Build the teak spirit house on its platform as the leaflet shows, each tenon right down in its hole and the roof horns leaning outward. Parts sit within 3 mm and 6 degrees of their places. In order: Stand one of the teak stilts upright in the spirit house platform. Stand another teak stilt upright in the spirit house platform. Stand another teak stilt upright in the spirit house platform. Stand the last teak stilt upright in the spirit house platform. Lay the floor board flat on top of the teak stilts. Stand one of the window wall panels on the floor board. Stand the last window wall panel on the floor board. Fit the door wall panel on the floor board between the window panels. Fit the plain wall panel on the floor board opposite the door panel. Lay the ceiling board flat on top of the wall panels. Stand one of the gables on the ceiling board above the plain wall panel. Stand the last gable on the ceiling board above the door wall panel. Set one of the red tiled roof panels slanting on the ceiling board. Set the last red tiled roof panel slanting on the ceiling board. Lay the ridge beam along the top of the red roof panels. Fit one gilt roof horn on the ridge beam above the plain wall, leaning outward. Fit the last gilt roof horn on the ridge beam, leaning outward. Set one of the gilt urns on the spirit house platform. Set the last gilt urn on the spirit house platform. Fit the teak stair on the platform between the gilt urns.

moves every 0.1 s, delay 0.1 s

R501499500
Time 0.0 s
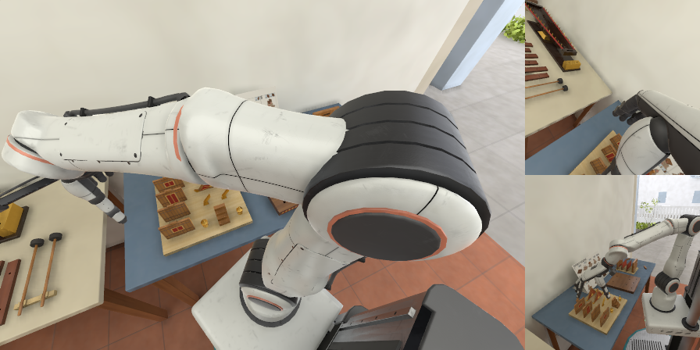C551 R400616326500600500429500570137t521485675i530648677m506649678r482650673l460647646e523531275 E454551

B499498499
B498492496
R501500501 B496483491
R502500502 B493474487
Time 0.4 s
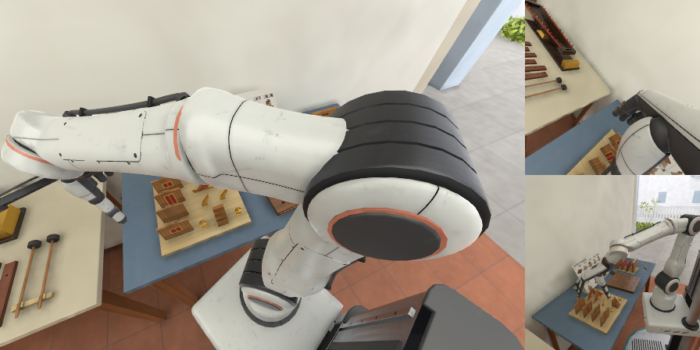C551 R400616326500600501429500570137t521485675i530648677m506649678r482650673l460647646e524531275 E454551

B491466483
B489459479
B487452476
B485447474
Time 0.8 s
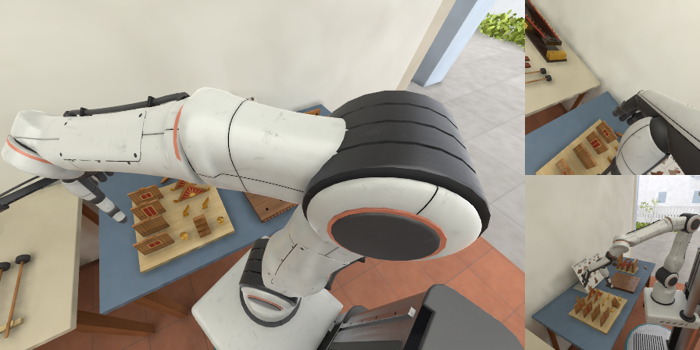C551 R400616326500600500429500570137t521485675i530648677m506649678r482650673l460647646e524531275 E454551

B484442470
B483439468
B482436467
B481432466
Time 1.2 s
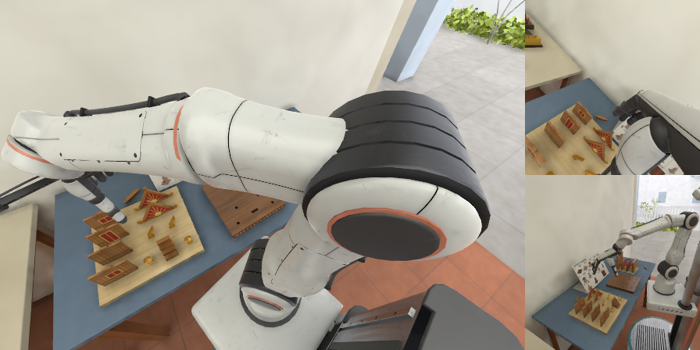C551 R400616326500600500429500570137t521485675i530648677m506649678r482650673l460647646e524531275 E454551

B481433466
B481433465
B481434466
B482438468
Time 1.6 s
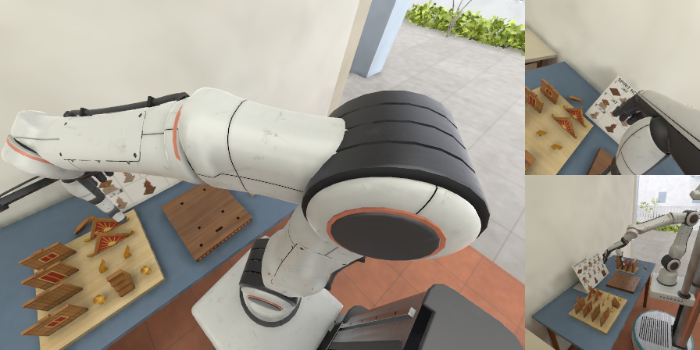C551 R400616326500600500429500570137t521485675i530648677m506649678r482650673l460647646e523531274 E454551

B484442470
B485446472
B487451475
B488457479
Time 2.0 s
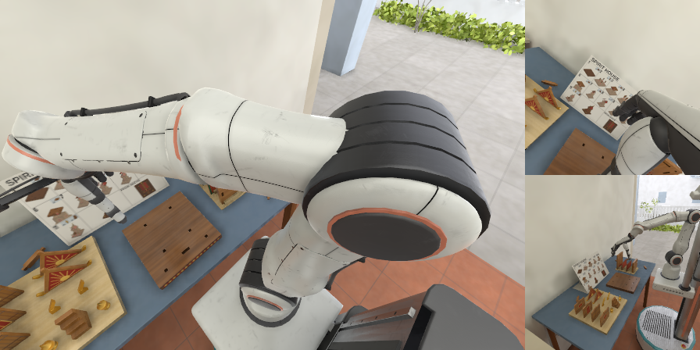C551 R399616326500600500429500570137t521484675i530648677m506649678r482650673l460647646e523531274 E454551

B491466483
B493473486
B495482490
B497491495
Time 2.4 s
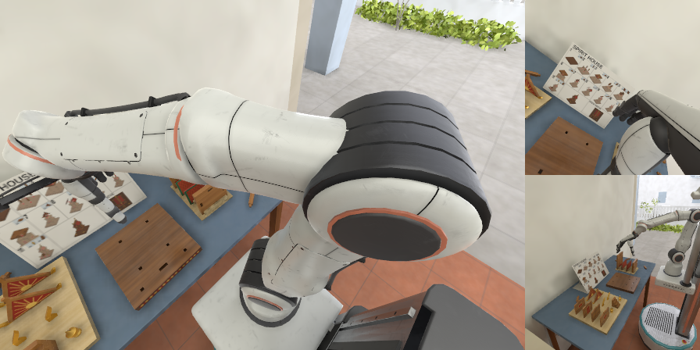C551 R399616326499600500429500570137t521484675i530648677m506649678r482650673l460647646e523532274 E454551

hold
hold
hold
hold
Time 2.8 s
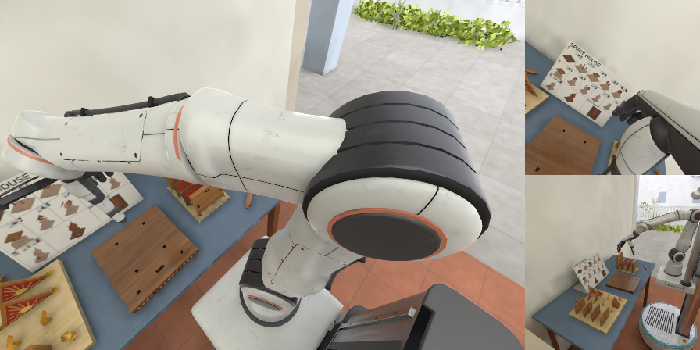C551 R400616326500600500429500570137t521484675i530648677m506649678r482650673l460647646e523531275 E454551

hold
E508500
E531500
E564500
E596500
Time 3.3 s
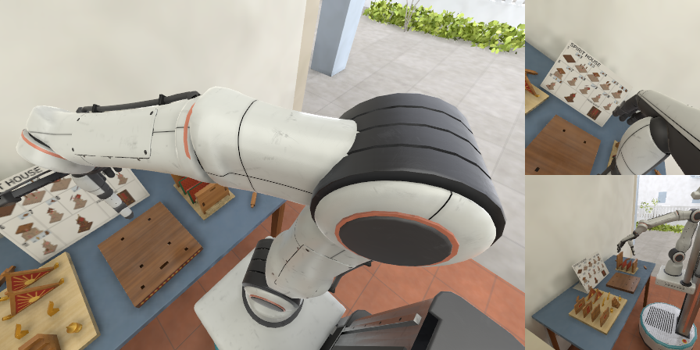C551 R410616336500600500437500577137t521484675i530648677m506649678r482650673l460647646e528531272 E460551

E617500
E619500
E603499
E571499
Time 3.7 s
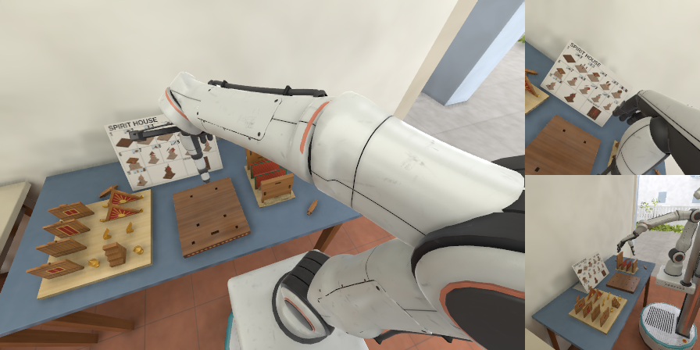C551 R471616367500600500481500598137t521484675i530648677m506649678r482650673l460647646e544531254 E488551

hold
hold
hold
hold
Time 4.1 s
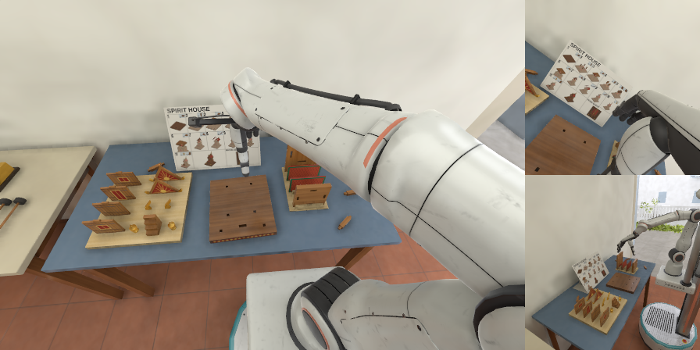C551 R489616369500600500494500600137t521484675i530648677m506649678r482650673l460647646e547532248 E496551

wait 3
Ri499500500m500497500
Ri497500500m500473498r500485502l500497502
Ri494500500m501438479r501441491l502469509
Ri493500499m502424446r502417458l508424494
Rm503446440r503431425l510415454
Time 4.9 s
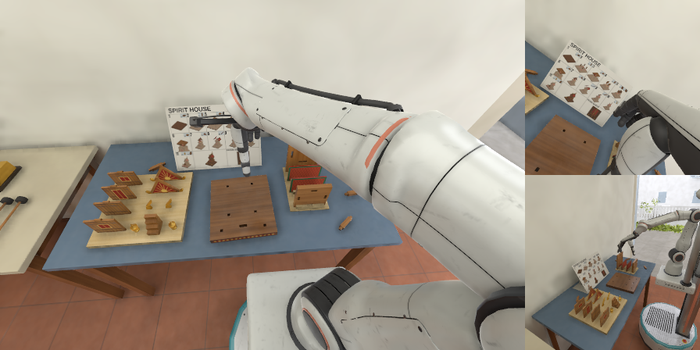C551 R489616369500600500494500600118t521484675i525648677m506599665r483606670l462625654e547532248 E496551

Rm502478458r502471441l507448436
Rm501496484r501494472l501486451
Rm500499491l500500482
Rm500500494r501500497l501500497
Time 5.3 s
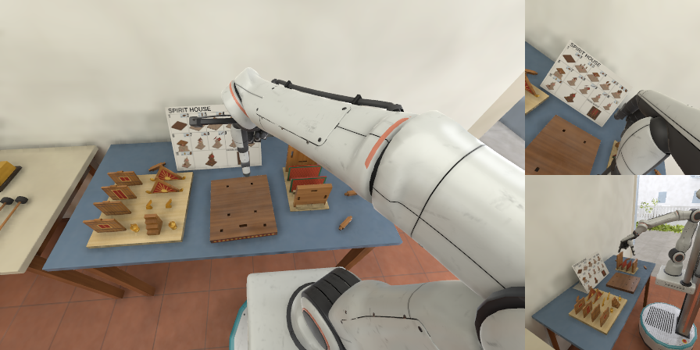C551 R489616369500600500494500600097t521484675i522643678m509562611r485557601l469554590e547532248 E496551

R501501500r501500497l501500497
R501506500r500500497e500506500
R501512500r500500497e500514500
R501518499r500500497l500501499e500520499
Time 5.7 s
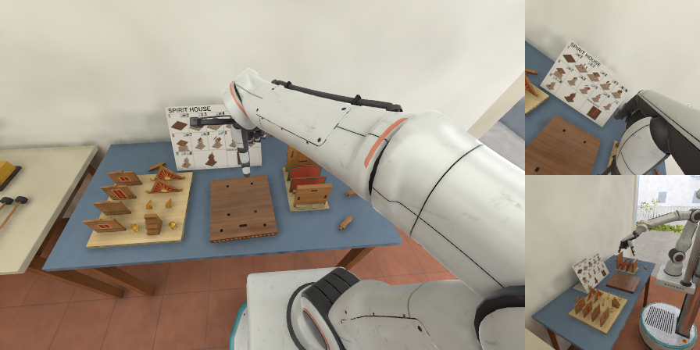C551 R489616369500600500494500600097t521484675i522643678m509562606r486556597l470554586e547532249 E496551

R501522499l500501499e500521500
R500526500r500501498l500501499e499520501
R500524500e499520501
R501521500e500521500
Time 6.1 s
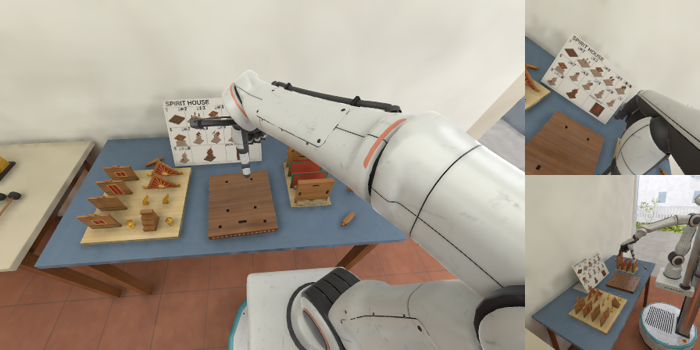C551 R489618369500600500494500600097t521484675i522643678m509562606r486557594l469555585e547533249 E496551

R501519500e500521499
R501520500e500521500
R501520500e500521500
R501520500e500521500
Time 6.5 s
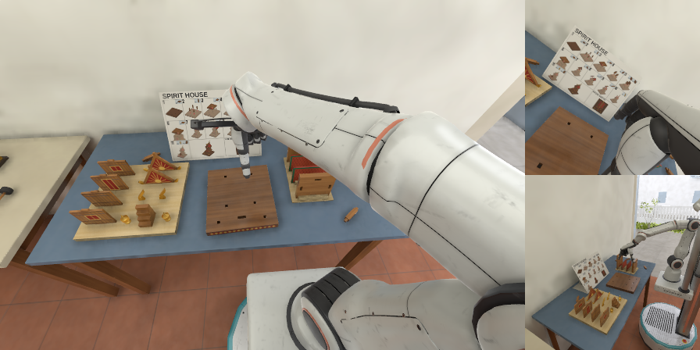C551 R489618369500600500494500600097t521484675i522643678m509562606r486557594l469555585e547531249 E496551

R500520500e500521500
R500519500e500521500
R501520499e500521499
R501520499e500521499
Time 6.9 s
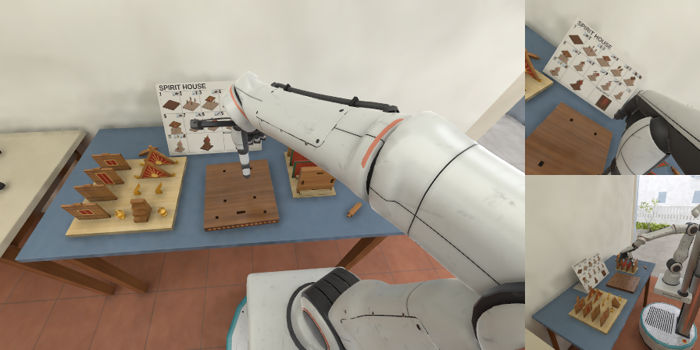C551 R489618369500600500494500600097t521484675i522643678m509562606r486557594l469555585e547533249 E496551

R501521500e500521500
R501520500e500521500
R501517500e500521499
R501511500e501519499
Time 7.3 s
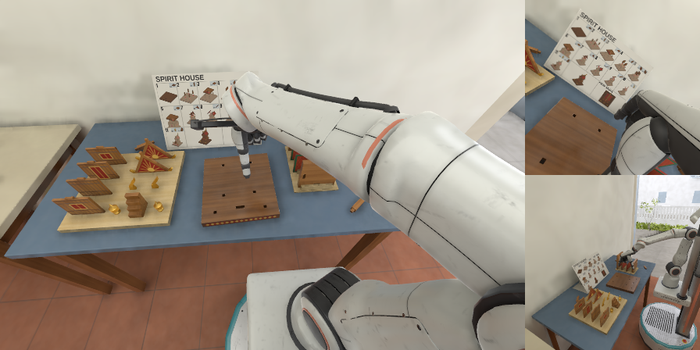C551 R489618369500600500494500600097t521484675i522643678m509562606r486557594l469555585e547533249 E496551

R500504500e501510499
hold
hold
hold
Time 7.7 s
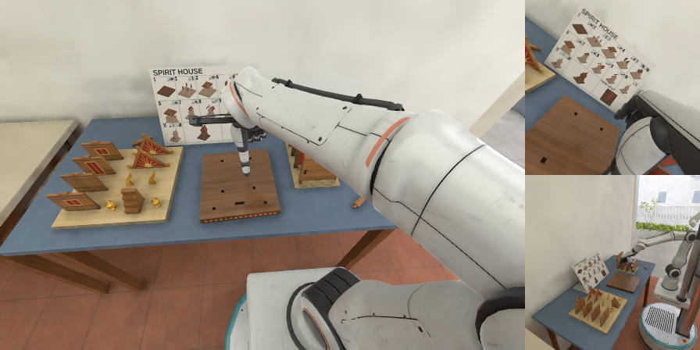C551 R489616369500600500494500600097t521484675i522643678m509562606r486557594l469555585e547532248 E496551

hold
R505488500500501501500t500501500i499500500
R512475501500501503500t500507501i500495500
R529470503501502505500t500512501i500490500
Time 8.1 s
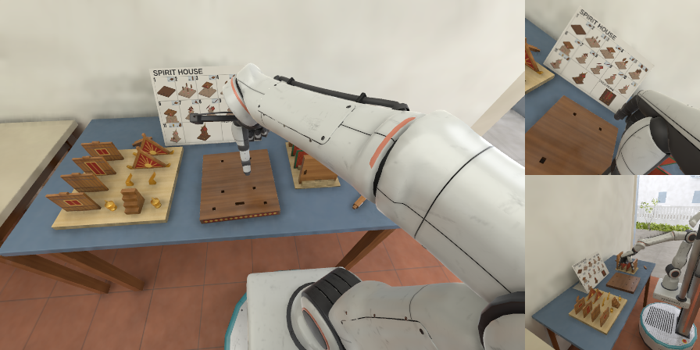C551 R491611370498600501495499600094t522487676i521641678m509562606r486557594l469555585e548532246 E496551

R546475505500502505500t500515501i500489500
R555485505500502506500t500513500i500490499
R556495506501503507500t500513500i500489500
R557502507501504507500t500513500i500489500
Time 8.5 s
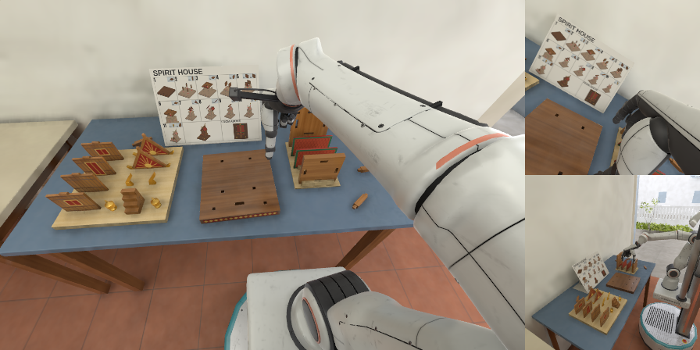C551 R512604372488599502498498600068t522505676i522626678m509562606r486557594l469555585e543534236 E496551

R558505508501504506500t500513500i500487500
R558508509500504506500t500511500i500488500
R558509511500504507500t500510500i500488500
R558509514501504507500t500510500i500488500
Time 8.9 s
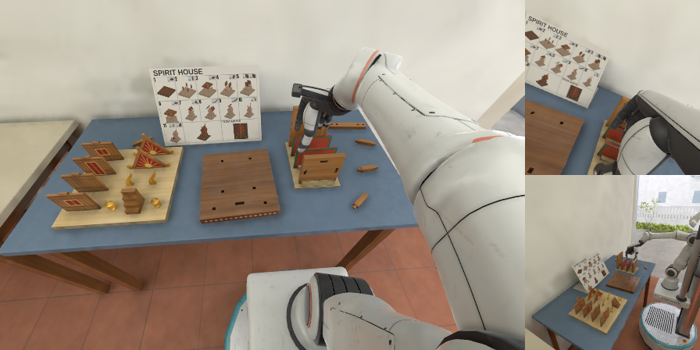C551 R540607377475597504505497600042t522521677i522608678m509562606r486557594l469555585e533533241 E496551

R560509518501504508500t500509500i500489500
R561509521501505508500t500509500i500495500
R559510524501505508500t500499500
R556509525501505509500t500507499i500490498m500500498r500500498l501501498
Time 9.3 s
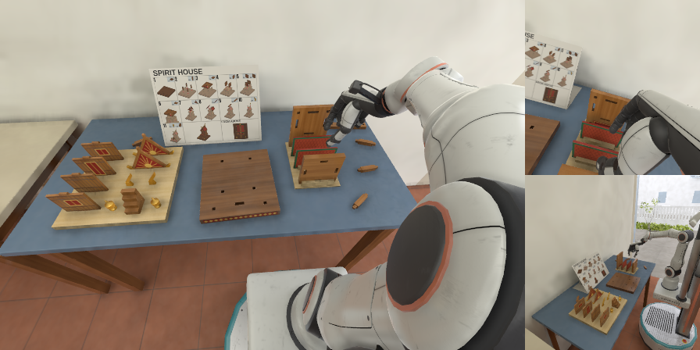C551 R562610384464593507511497599031t522529677i522601678m509562606r486557594l469555585e536530260 E496551

R556509528501505509500t500502500i500498500m500501500r499500500l501500500
R553509530501505508500t500504500m500500501
R554510533501505508500t500504500i500497500m500500501r500500501l500499500
R554510535502505508500t499500500i499501500l500501500
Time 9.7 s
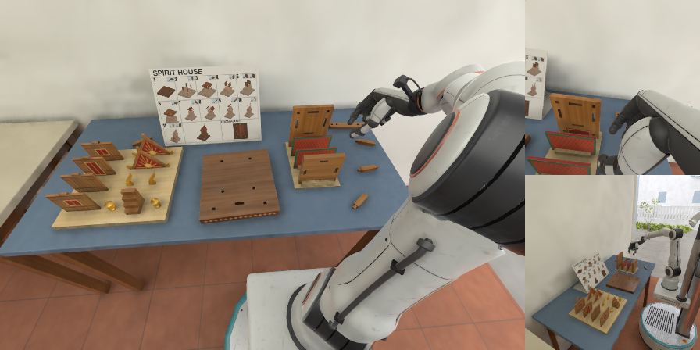C551 R586614397452587510517498598026t522533676i522598678m509562606r486557594l470555585e552533281 E496551

R554513535502504508500t499501500l500501500
R552516535502504508500
R549523534501505508500i500501500l501500500
R543531530501505507500
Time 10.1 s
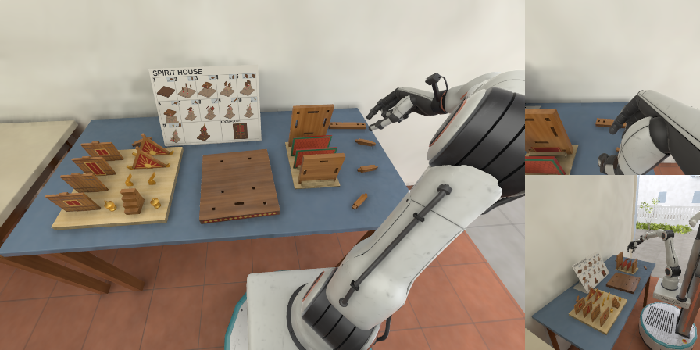C551 R609621412441580514523500597025t521534676i521599678m509562605r486557594l470556585e573546299 E496551

R526543519502504506500
R512549510502504505500
R503543503
R499529500501502501500
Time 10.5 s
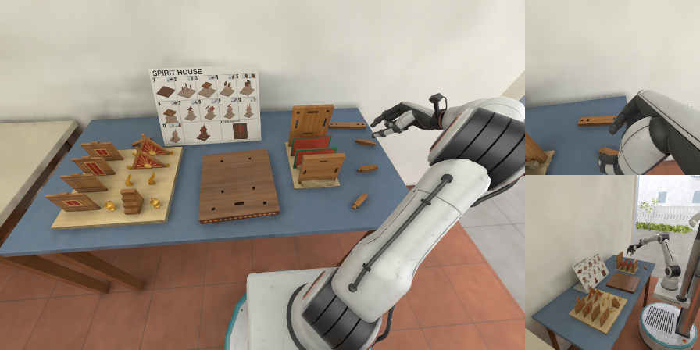C551 R617639418435574517526501597025t521534676i522599678m509562605r486557594l470556584e583557307 E496551

R497514499
hold
hold
hold
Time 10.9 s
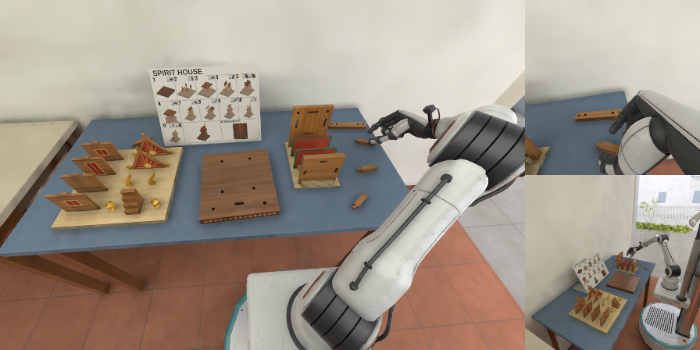C551 R617643418435574518527500596025t521534676i522599678m509562605r486557594l470556584e584558308 E496551

hold
hold
R498498499
hold
hold
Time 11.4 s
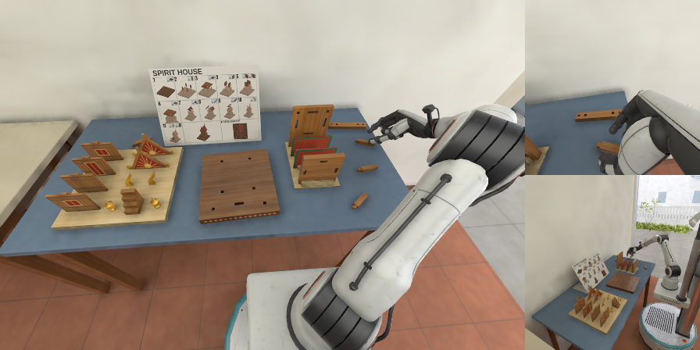C551 R616643418436574518527500596025t521534676i522599678m509562605r486557594l470556584e584557308 E496551

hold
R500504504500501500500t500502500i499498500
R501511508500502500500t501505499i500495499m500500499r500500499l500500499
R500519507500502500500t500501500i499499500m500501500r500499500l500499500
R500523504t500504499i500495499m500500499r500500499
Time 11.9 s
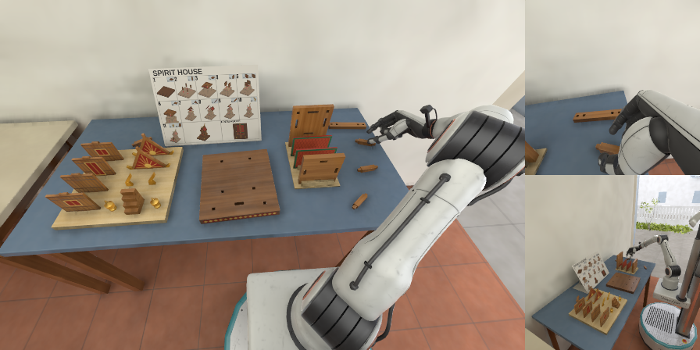C551 R617648421436574519529501596021t521537676i522596678m509562605r486557593l470556584e585560310 E496551

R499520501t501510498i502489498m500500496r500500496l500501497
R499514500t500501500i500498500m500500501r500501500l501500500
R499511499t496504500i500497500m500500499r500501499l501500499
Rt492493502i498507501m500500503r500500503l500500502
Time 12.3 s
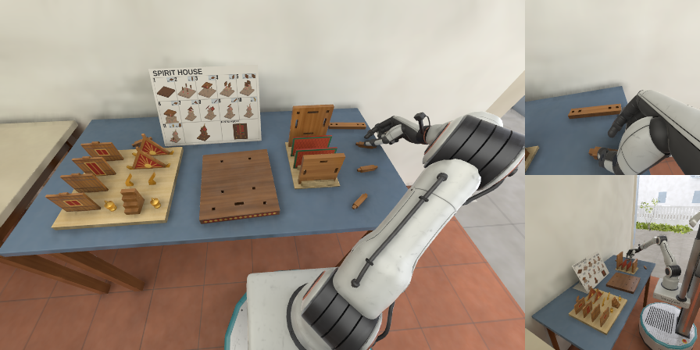C551 R618652421435574520530501596014t529542675i522592677m509562604r486557592l470555583e586562312 E496551

Rt489492502l500500501
Rt487491502i499504501
R497507499t486488502i500504501
R496502498t485487501i500503500
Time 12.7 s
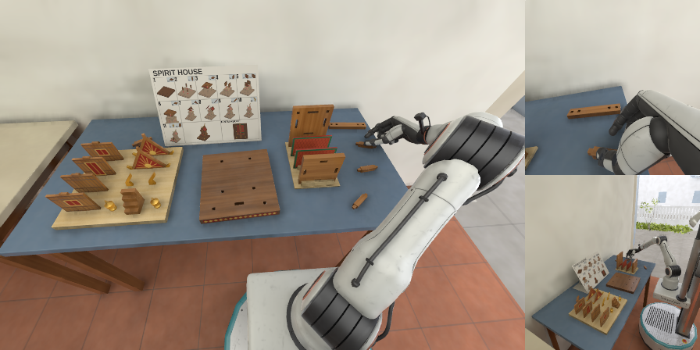C551 R618652422435574520530501595019t528540676i521597678m509562605r486557594l470555584e586562312 E496551

R496495495t484487501
R495489488501498498500t486492500
R495483482502496498500
R495484481501496499500t504504499
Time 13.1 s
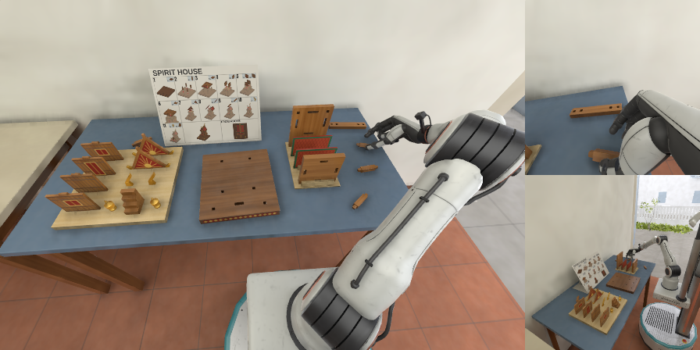C551 R616648417436575518527499596033t511526677i521599678m509562605r486557594l470555584e584558308 E496551

R496487484500497500500t509506499
R497493491500498500500t509506500
hold
hold
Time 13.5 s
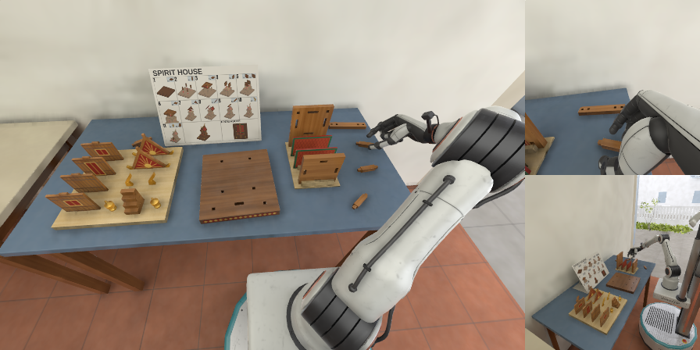C551 R615645413436575517525499597027t520533677i521599678m509562605r486557594l470555584e583555306 E496551

hold
R502502505t500503500i500498500
R504506511499499501500t500504499i500497500r500500499
R504514511t501511498i501491498m500500497r500500497l500500498
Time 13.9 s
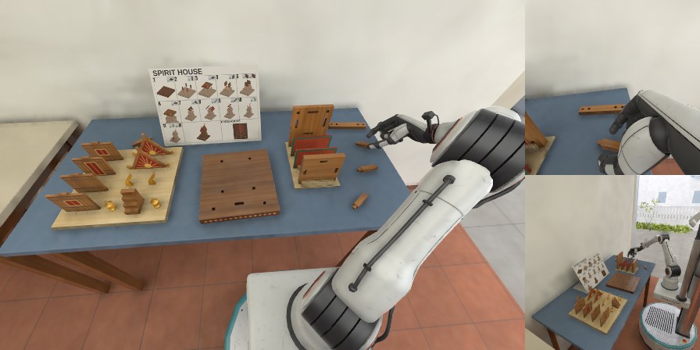C551 R616646415436575516524499597024t521535677i522598678m509562605r486557594l470555584e585558308 E496551

R502519507t500502500i500499500m499500500r499500500l501500500
R501518502501500500500t500506499i500495499m500500498r500500498l500500499
R500513499t499495501i499503501m500500502r500500502l500500501
R500506499r500500501l500500501
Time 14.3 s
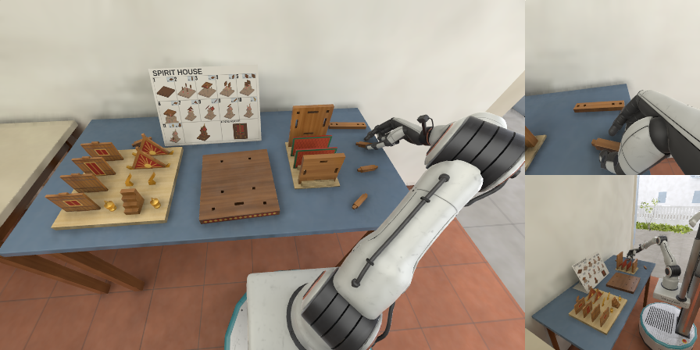C551 R617654417435574515523500597015t522542676i522593677m509561603r486557592l470555583e588563311 E496551

R499501499
Rt498495501i499503501
Rt498495501
Rt499500500i500499500
Rt499504500i500495500
hold
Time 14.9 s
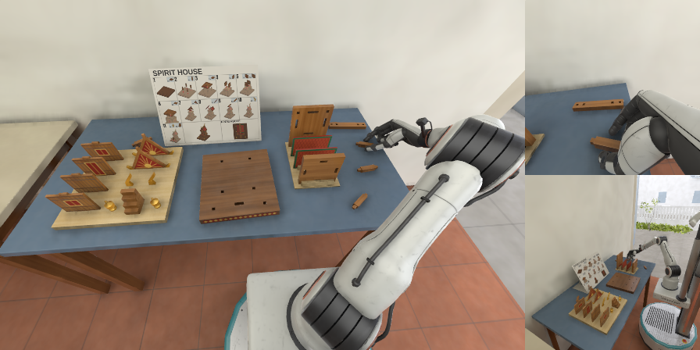C551 R617654417435574516523500597019t522538676i522596678m509561605r486557594l469555585e588563311 E496551

Rt499504500i500495500
Rt499504500i500494500
Rt499504500i500494500
Rt498504500i500493500
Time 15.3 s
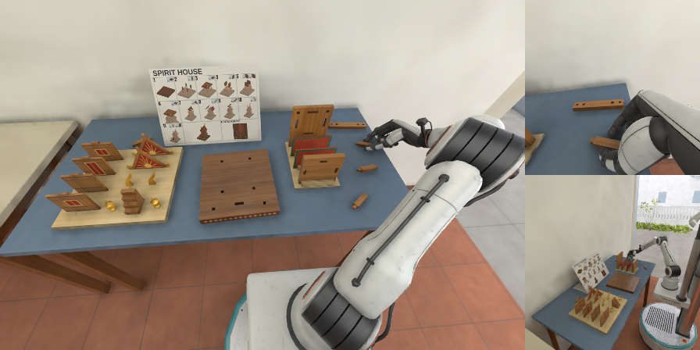C551 R617654417435574516523500597012t523543677i522590679m509561605r486557594l469555585e588563311 E496551

Rt498505500i500493500
Rt498505500i500493500
Rt499506499i501492499
Rt499502499i501496499
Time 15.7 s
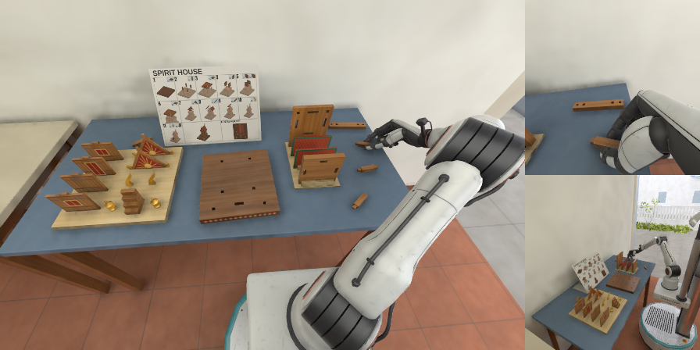C551 R617654418435574516523500597005t523546677i522584679m509561605r486557594l469555585e588563311 E496551

Rt499509497i502490496m500500498r500500498l501500499
Rt500516495i503483494m500500495r500500496l501501496
Rt500522493i503479492r500500496
Rm500500495r500500496l501501496
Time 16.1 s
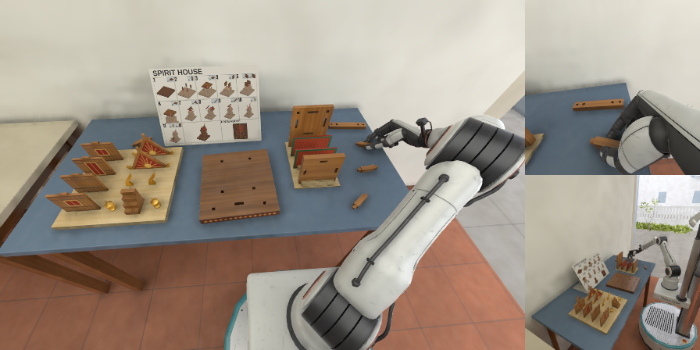C551 R617654417435574516523500597003t523547677i523581678m509562602r486557591l470556582e588563311 E496551

R499501499t500521494m500500495r500500496l501501497
Rr500501496l501501497
Rm500500496r500501496l500501497
Rm500500496r500501496l500501497
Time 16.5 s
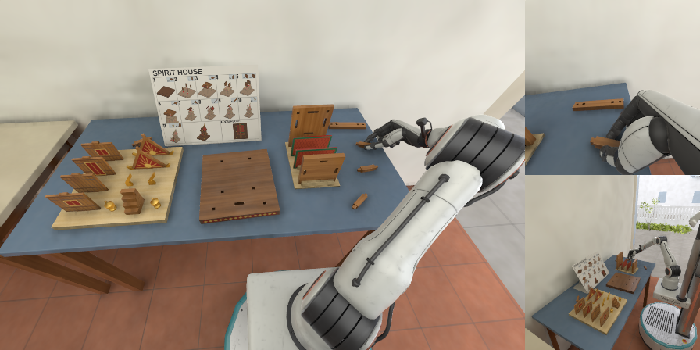C551 R617654417435574516523500597003t523548677i523581678m509562597r486557586l470557578e588563311 E496551

R499500499
R499496499t500520493m500500496r500501496l500501497
R499490499
R499482499t500514496i502486496m500501497r499501497l500501497
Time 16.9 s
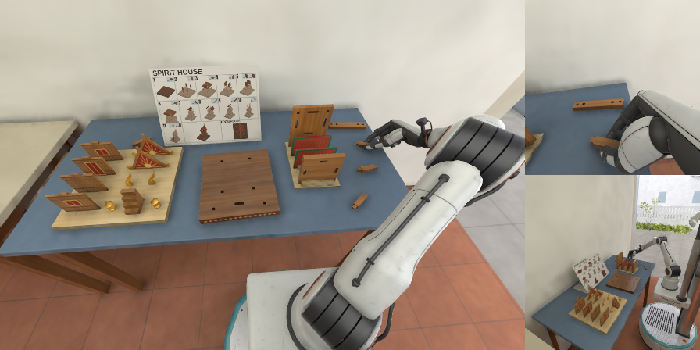C551 R617653417435574515523500597003t523548677i523581678m509562592r486558581l469559574e587562310 E496551

R499477499t500509497i502491497m500501497r499502498
R499478499m500502498
R499482499t500510497i502489496r500502499
R499490499t500510498i501490497
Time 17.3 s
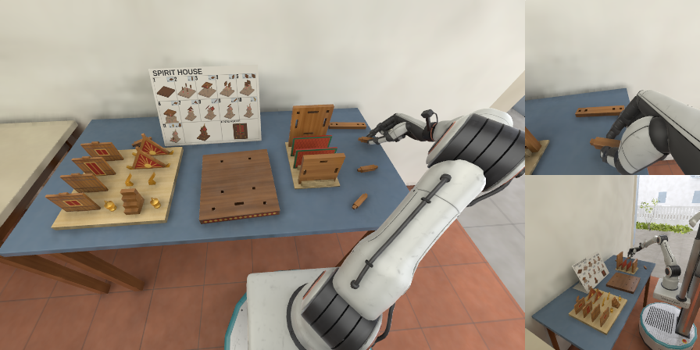C551 R617644417435574516523500597005t522547676i523581678m510564589r486560579l469560572e585559309 E496551

hold
hold
Rt501510497
R499496499
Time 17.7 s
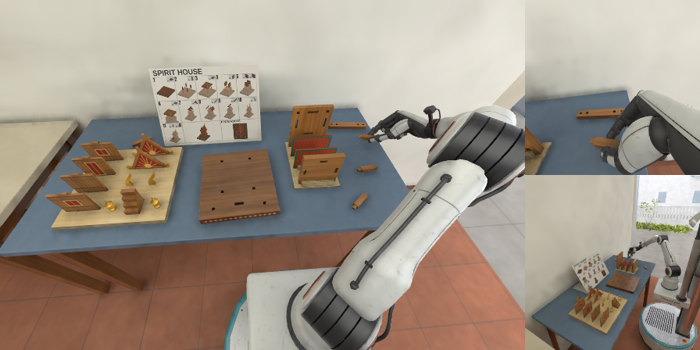C551 R616644417435574516523500597004t522548677i523582679m510564589r486561579l469559572e585559309 E496551

R498485499500500498500
R495471498500499495500
R487458494499498491500i502489496r499501500
R477451490499498488500t502512497i502487496
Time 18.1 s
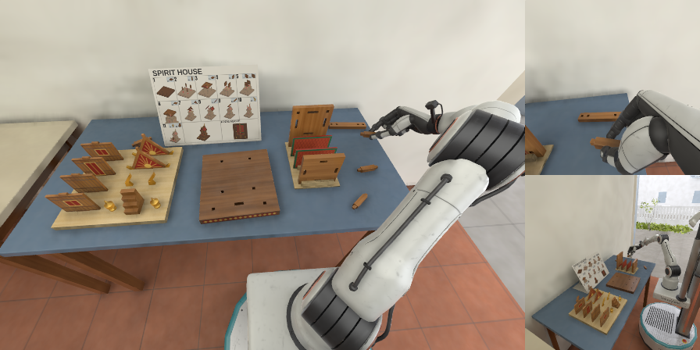C551 R614633416440579515522499597004t522548676i523582678m510564589r486561579l469559572e579553305 E496551

R465453485499498486500t502514496i502485495
R456462481499498485500t502518495i503482494
R449473478499497485500t502519494i503480493
R445481476499496484500t502520494
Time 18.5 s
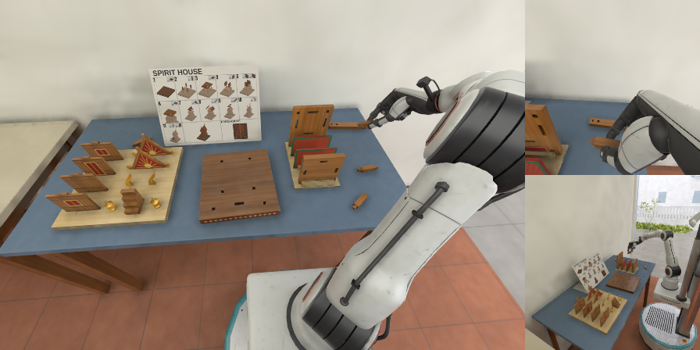C551 R601619410456589513520496598004t523548676i523582678m510564589r485561579l469559572e560537290 E496551

R443489476498496483500
R440493475498497481500
R440496477498497481500
R441497479498496482500
